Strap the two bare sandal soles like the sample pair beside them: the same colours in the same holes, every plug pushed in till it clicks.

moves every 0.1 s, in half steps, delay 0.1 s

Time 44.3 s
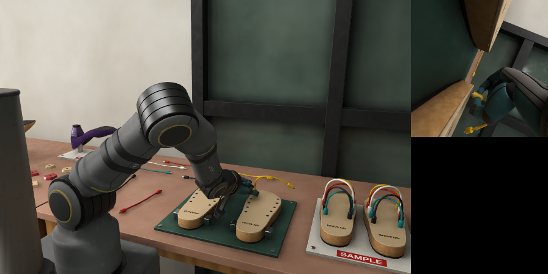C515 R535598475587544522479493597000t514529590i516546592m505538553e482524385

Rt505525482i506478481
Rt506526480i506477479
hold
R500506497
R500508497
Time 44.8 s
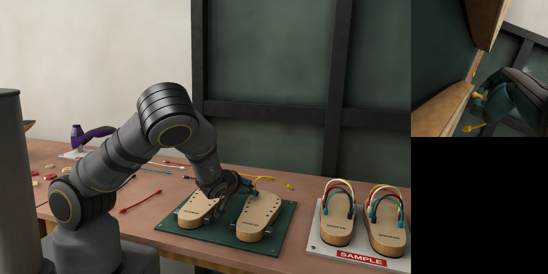C515 R535598475587544522479493597000t514530590i516546592m505538553e482524385

R499512496
R499514496
R499516496
R500516497
hold
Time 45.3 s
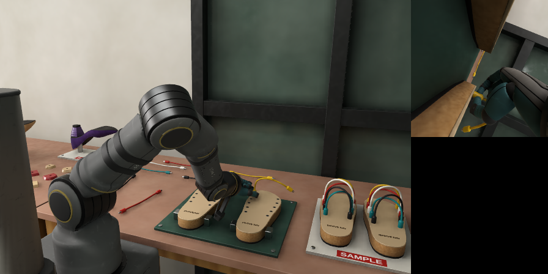C515 R535600475587544522479493597000t513530590i515547592m505538553e483525385

hold
R500510497498500501500
hold
hold
hold
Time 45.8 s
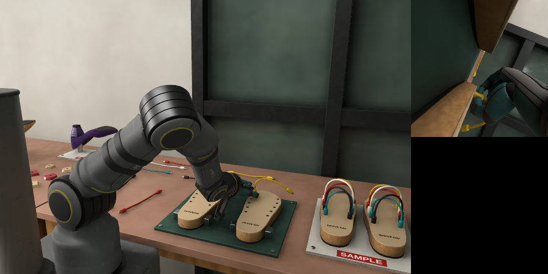C515 R535600475587544522479493597000t513531590i515547592m505538553e483525385

hold
hold
R499508496
R499510496
R499514496
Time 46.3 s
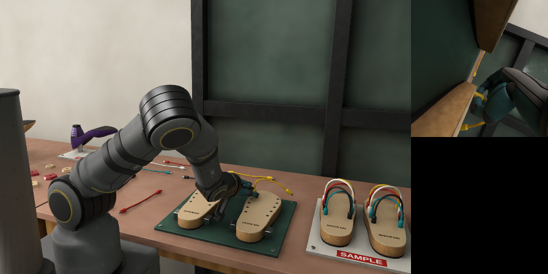C515 R535600475587544522479493597000t513531590i515547592m505538553e483525385

R499516496
R499518496t506524481
hold
hold
hold
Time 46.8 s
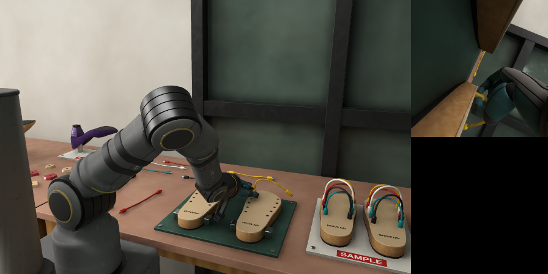C515 R535600475587543522479493597000t512531589i515547592m505538553e484525385

hold
hold
R500508500t506521486i505478483
R501502502t502510495i502489494
R501500502t500499500i500499500
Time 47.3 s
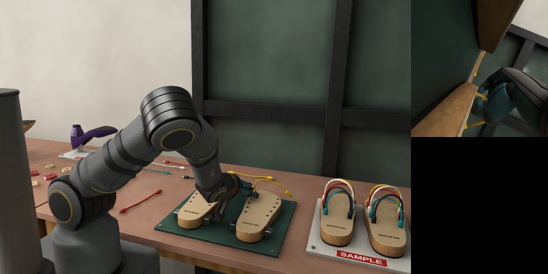C515 R535600475587544522479493597000t511531589i515547592m505538553e483525385

R500498500i500501500
R490494497t500498500i498502500e492496493
R478484494t500498499i499502499
R468460494498504511500t500496499i499504499
R465438493497506522500t501494500i499506499m500499504
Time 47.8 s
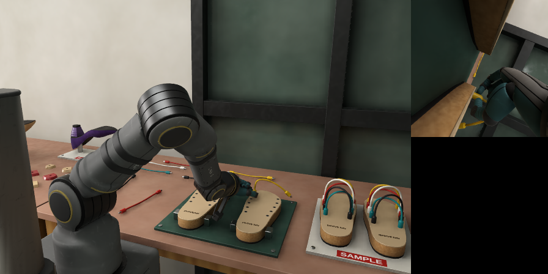C515 R533599474587544522479493597002t511529590i515550593m505538553e482524384

R472428496495508531500t502496501m500498506
R480436497495508531500m500499506
R490458500497506522500t502499501m500500505
Rm500501504
hold
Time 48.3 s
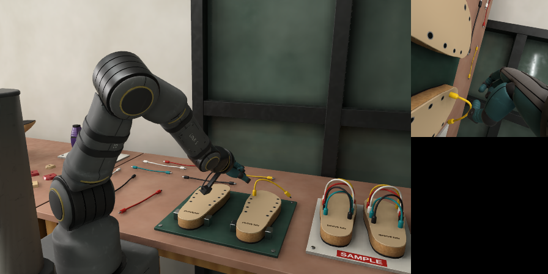C515 R528586473578560516485493599010t513524590i514556592m505536559e465511385

Ri500499500
Rm500500501
hold
hold
R501500502
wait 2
Rt501500501i500501502
Rt501494507i499508508
Rt500482513i498520513
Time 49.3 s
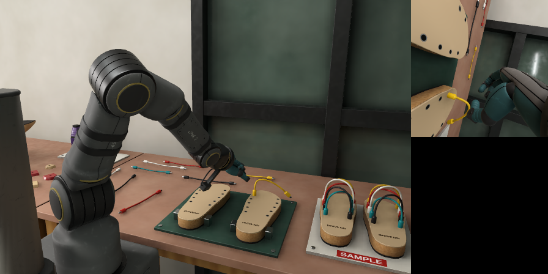C515 R527586473577561516486493599011t514523591i514556593m505537562e464511386

Rt500474512i499527510
Rt500472506i500524504
Rt498482501i500514499
Rt498491499i500506499
hold
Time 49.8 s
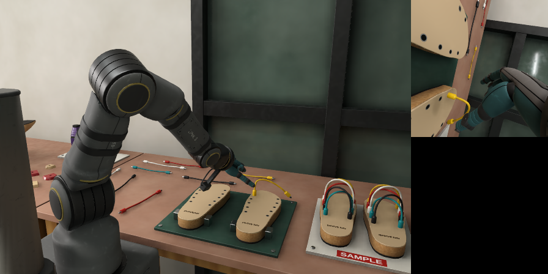C515 R527586473577561516486493599060t513490603i513589604m505537562e464511386

hold
R508498501500500503500t500504501i500491502
R514496502498502507500t500509501i500488502
R524494502498502514500t500511501i500489501
R531494502496504518500t500513500i500489500
R537492503497504522500t500511500i500490500
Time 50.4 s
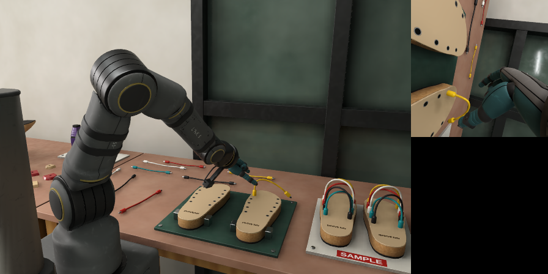C515 R531585473573567514487493599042t513501605i513575606m505537562e465511386

R540490503497504522500t500511500i500489500
R540490503497504522500t500512500i500489500
R540492503497504522500t500510500i500489500
R540492503495504524500t500509500i500488500
R540492503495506524500t500509500i500494500
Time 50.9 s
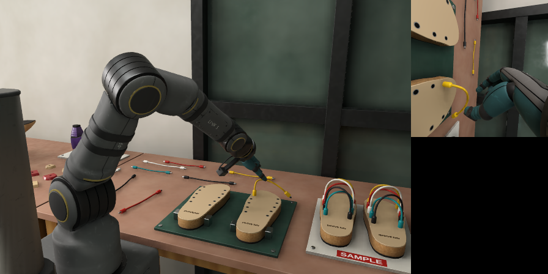C515 R538584474562578510491494599020t513516605i513560606m505537562e468512389

R541494502495506524500t500503499i501494498
R540498503497506522500t501519495i503479493m500500498
R540500503497504522500t500503500i500499500m500499500
R540502503497504522500t501511497i501492497m500500499
R542502504497504522500t503523490i504482490m500500498
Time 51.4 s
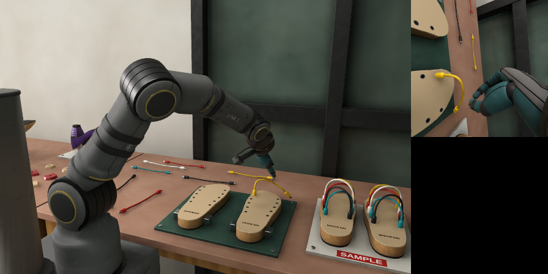C515 R546584474548588505495496600000t513529603i514546603m505536562e474515394

R542504504495504521500t499496501i499507502m500500501
R540506503495504521500
R537510503495504521500m500500502
R528520501497504517500i499505501
R518530501498502511500
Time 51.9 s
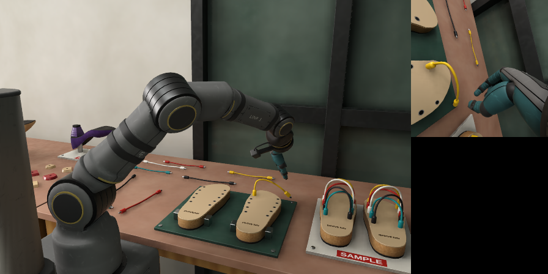C515 R555585475533595501499499600006t513526604i513553605m505536563e483521400

R508532501
R503528500
R501518502
hold
hold
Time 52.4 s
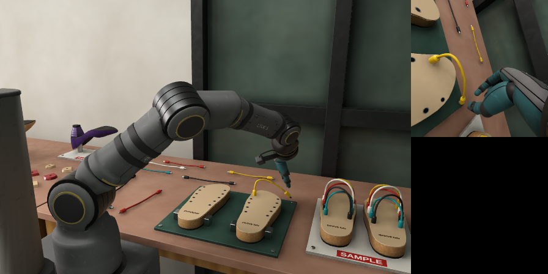C515 R556591475529596500499500600007t512525604i513553605m505536563e487525401

hold
R500510500
R497518500
R494526499
R493524500t500502500i500498500
R491522502t500504500i500496500
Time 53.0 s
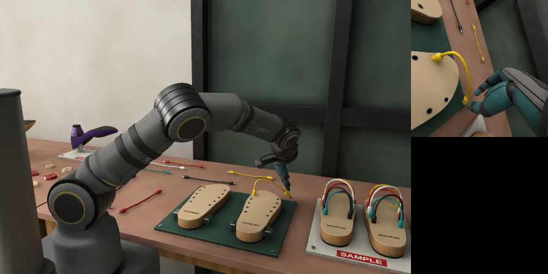C515 R556595475529596500499500600007t512525604i513553605m505536563e487526401

R491516502t500504500i500496500
R493510500t500504500i500495500
Rt500504500i500495500
Ri501495500
Rt500504500i501495500
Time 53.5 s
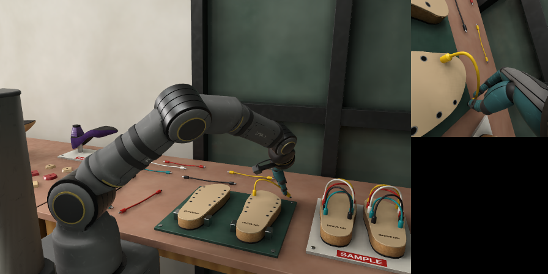C515 R554597475530596500499500600000t513530604i513548606m505536563e487526400

Rt500504500i501495499
Rt500505500i501494499
Rt500506500i501493498
R501498502500502503500t500506500
R500488500502506509500t500504499i500495499
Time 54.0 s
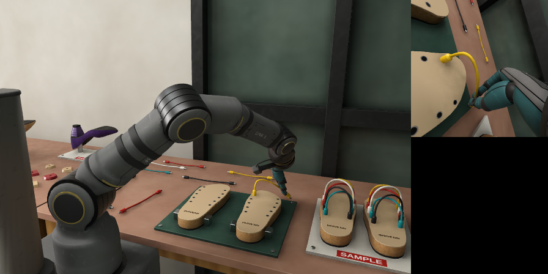C515 R554597475529596500499500600000t513532605i514546606m505536563e487526400

R502476499504512519500t501513495i502486495m500500498
R502462496508518531500t501518493i503481492m500500497
R500456493510524544500t501515494i503485494
R498464487512530551500m500500497
R494476482512532553500m500500497
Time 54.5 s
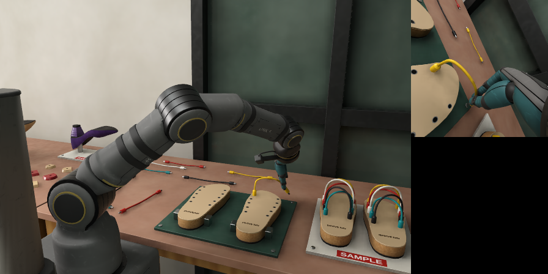C515 R554592474513599502509497600000t514533605i514544606m505537560e488527401

R492490479513532555500
R488496477513530555500m500500497
R488502477514530552500
R489504478513528548500m500500497
R489508486509520536500
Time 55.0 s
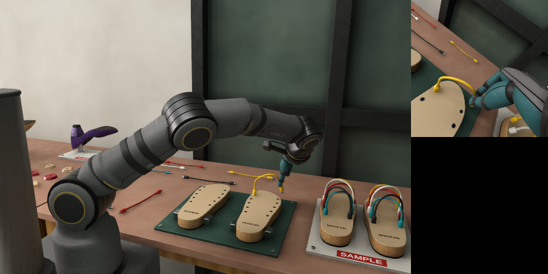C515 R551589470474596513534497594000t514533605i514543606m505537556e490530400

R493510490505512524500m500500498
R495508496m500501498
R497504500501502504500
R498502501
hold
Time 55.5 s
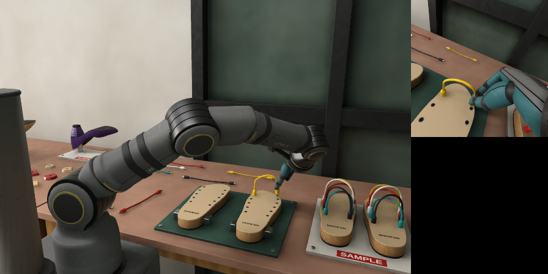C515 R549590468459589520544500590000t514533605i514543606m505537553e492532398

hold
R503504500
R505510496
R505512496
R502514499
R501512502
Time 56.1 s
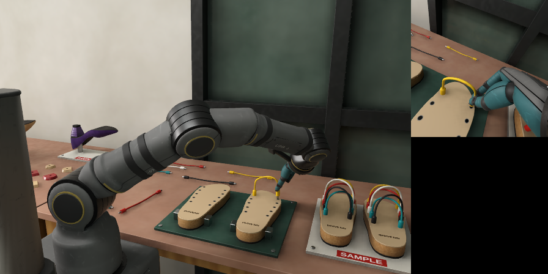C515 R549592467459589520544500590000t514533605i514543606m505538553e492533398

R500514503
Rt500513495i502488495
Rt500511497i502491497m500500502
Rm500499503
Rm500499504
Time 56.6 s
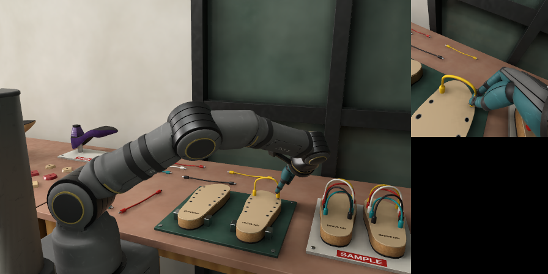C515 R549593468459589520544500590000t514533605i514544606m505537554e493534398

hold
Rm500500502
R498510501m500500502
R500516500
R500520500
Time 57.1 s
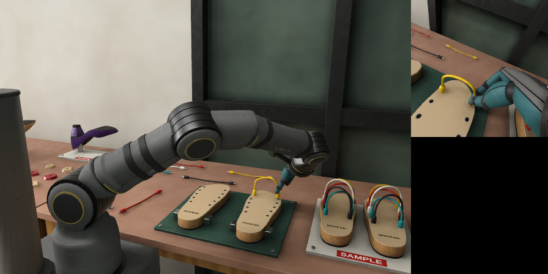C515 R549593468459589520544500590000t514533606i515544606m505537557e493534398

R500522500
hold
R500520500
R498516501
hold
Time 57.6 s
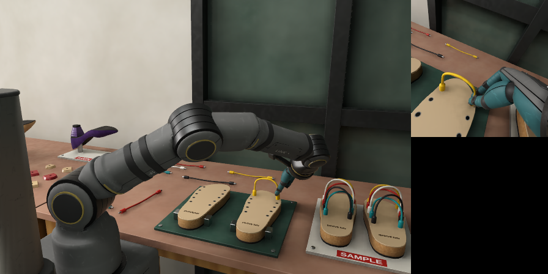C515 R550595467459589520544500590000t515533606i516543606m505537558e493535398

hold
R498506501
R500502503t499507498i500494498m500500501
R501500502t498499498i498501499m500500503
R501500502t498495499i498507500m500500504
R506496498t499495499i498508499
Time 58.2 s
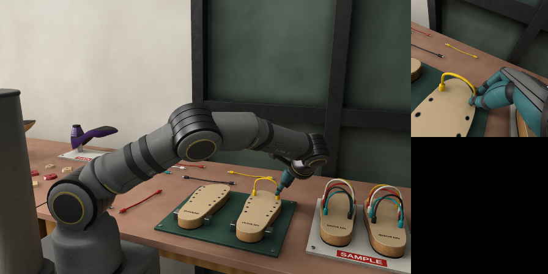C515 R550595467459589520544500590000t514532606i515544606m505536559e493534398

R514488492t499496499i498510499
R523468488t500498500i499507498
R529452486i500503500
R528446487
R520452490
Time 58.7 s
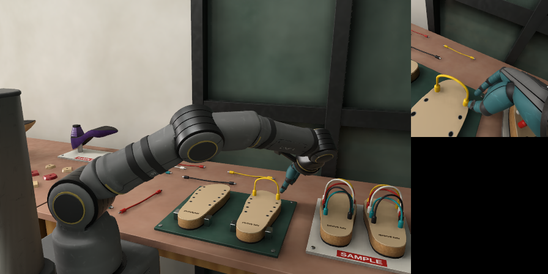C515 R553590466459589520544500590006t513527605i513553605m505537563e494535399

R511468494i500499500
hold
hold
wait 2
Rt500496501i499505501
Rt500485502i499517502
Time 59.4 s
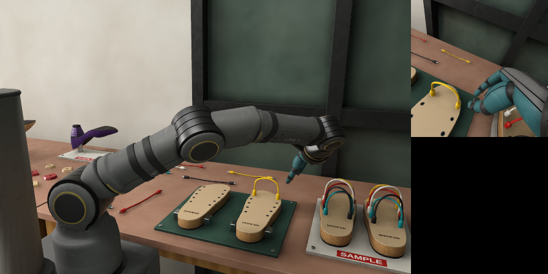C515 R556584464459589520544500590005t513527605i513552605m505537562e494536401

Rt500472501i499529500
Rt500468498i500531497
Rt500476496
Rt500487497
hold
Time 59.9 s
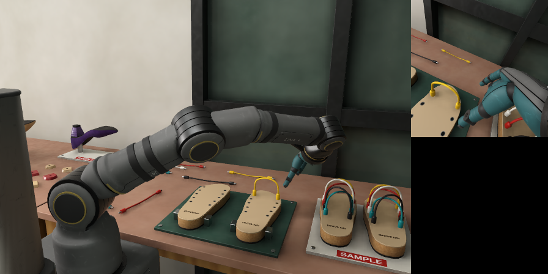C515 R556584464459589520544500590053t513495605i512585605m505537562e494536401

hold
R498498504t500502501i500499501
R489494516501500502500t500508500i500490498
R474488532502500503500t500511496i500483490
R453482557502500506500t500511494i500485488
R435476580503500508500i501490489
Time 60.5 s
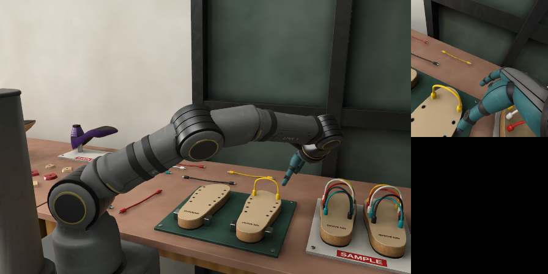C515 R554583467458589520544500590049t512495603i512577602m505537562e493535401

R423484594504500509500t501503494i501490495
R420496597506500511500t496497492i501490498
R420510597506500511500i501489500
R419518599506498511500t499499488i501495500
R419522599504498509500t500507492i500496500
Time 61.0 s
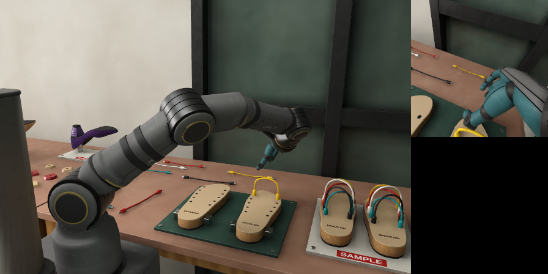C515 R536581488452584523544500590028t513507597i514559592m505537562e488528406

R420524597504498509500t501510495i500498500
R420524597506500511500t501510497
R420526597507500510500t501509499
R419526599507500510500t500501499i500498499
R419524599504500509500t500503499i501494498m500500498
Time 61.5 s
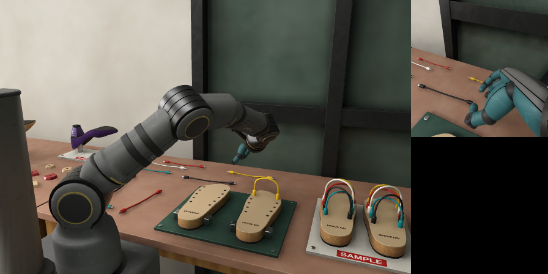C515 R520586507446580525543501590016t514518591i514556592m505537562e488528413

R420524597504500509500t500502500i500499500m499500500
R420524597504500509500i500502501m500500501
R420526597506500511500t500501500i500501500m500500501
R421524598506500511500t501502500i500502500
R421524598506500511500
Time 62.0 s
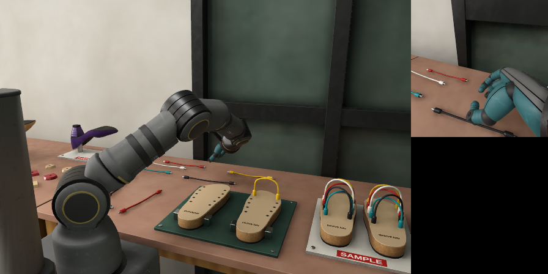C515 R500592530439574528542501591012t514521590i515555591m505536563e487534427

R420524597507500510500
R418526598507500510500t500501500
R420526597507498510500
R420528597504500509500
R420528597504500509500
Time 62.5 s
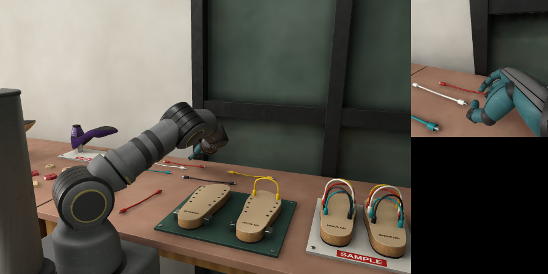C515 R483597550434569530541500591011t515523590i515556591m505536562e484542440

R423526594504500509500
R430526587506500508500
R443520567505500506500
R460514547504500505500
R479506525
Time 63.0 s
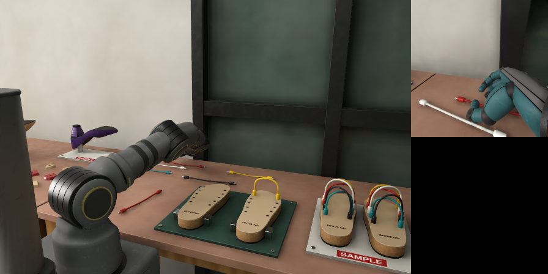C515 R465603570429563531541500591011t515523590i515556591m505536562e471558457

hold
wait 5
R502498499
hold
hold
R487510502
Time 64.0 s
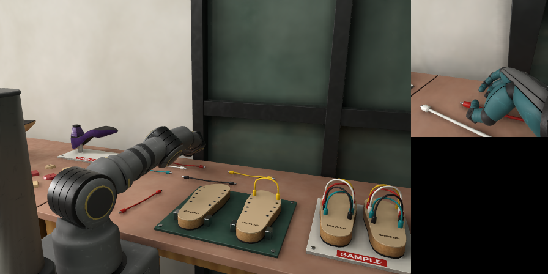C515 R464603572428562532541500591011t515523590i515556591m505536562e470559458

R473522507501498502500
R466532511
R471534511t500502500i500498500
R480530507t500505500i500496500
R491524504i500495500
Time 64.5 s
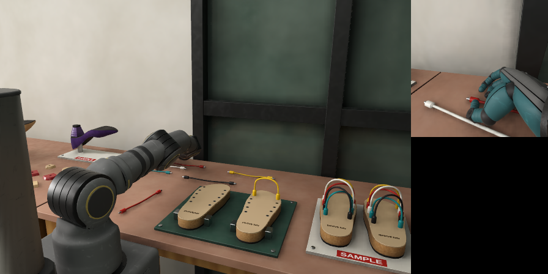C515 R458609574428561531540500592009t515524590i515555591m505536562e467563460

R496516501i500495500
Ri501495500
Ri501495500
Rt499502500i500495500
Rt499503500i499500500
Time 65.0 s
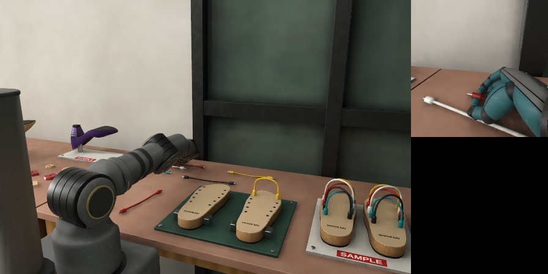C515 R458611574428561532540500592003t515527591i516548592m505536562e467564461

Rt500503498i501497498
Rt500512493i502489493m500500499
R498502501t502519488i504482488m500500497
R498486501t502520487i503482487
R500468500m500500497
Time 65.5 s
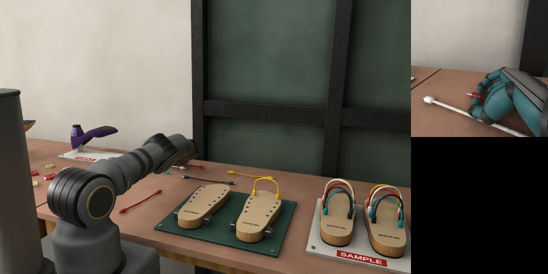C515 R458611574428562531540500592001t515528590i518546591m505537561e467564461

R500454500t502521488i503482487m500500497
R502450499500500500500t502517491i503484490
R502462499t501513493i502488493m500500497
Rt501510495i502490495
Ri502490494m500500498
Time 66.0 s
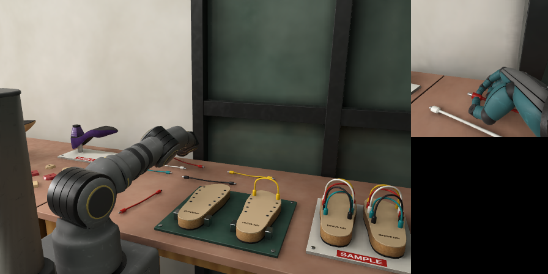C515 R457603574428562531540500592000t515529591i516546592m505537556e467559460

Rm500500498
hold
hold
R504478499501500494500t501512494i502489493m500501499
R508452497502500486500t502513493i503488492
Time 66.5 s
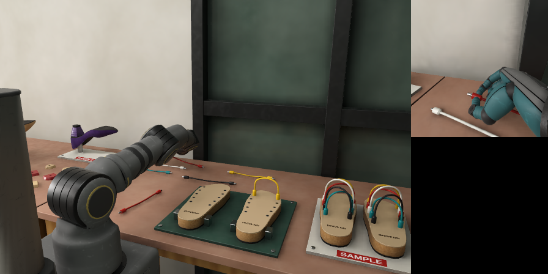C515 R457602574428562531540500592001t515528591i515546592m505537554e467559460

R515416494503500473500t502514492i503487491
R522394486502500466500
R534394465503498460500
R544408442504498458500
R557434416502498456500t501516491i503485490
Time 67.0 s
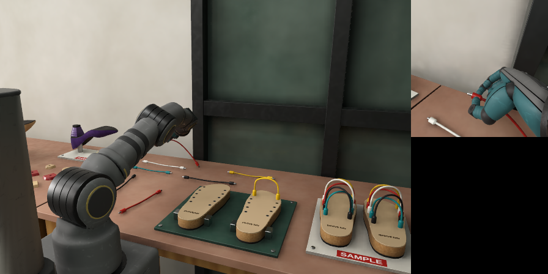C515 R462584571443575533538489592001t515528591i516546592m505538553e466544456

R562454399501498454500t502518489i504483488
R564472391501498454500t502521487i504481486
R565484390503498453500t503523484i505479483
R565488390504498455500t504525482i506477480
R565490390502498456500t504527479i506476477
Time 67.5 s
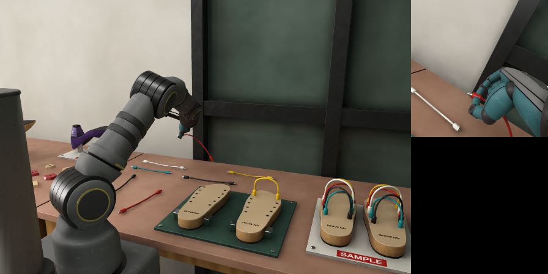C515 R477576549471589535531474591001t515529591i516546592m505538553e469522437

R565488390502498456500
R565488393501498454500
R567486391501498454500
R565486393502498456500
R565486390502498456500
